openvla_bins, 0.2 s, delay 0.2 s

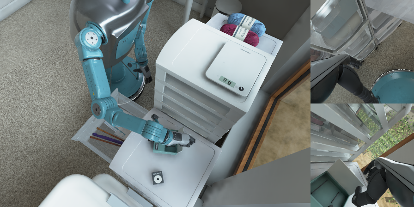R 117 187 924, 12 51 85, 99 -3 -12, 27, tips 16 18 106, 16 76 107, 6 44 74. L -97 -184 1383, -41 17 90, -72 -66 -20, 96, tips 15 12 123, 21 -106 124, 4 -106 125. Camera 1627, 3 -46 -89

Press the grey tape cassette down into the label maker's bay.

108 155 123 115 117 123 73 128 128 128 128 128 128 128 128 128 128 128 128 128 128 128 255 128 128 128 128 128 128 128 128 128
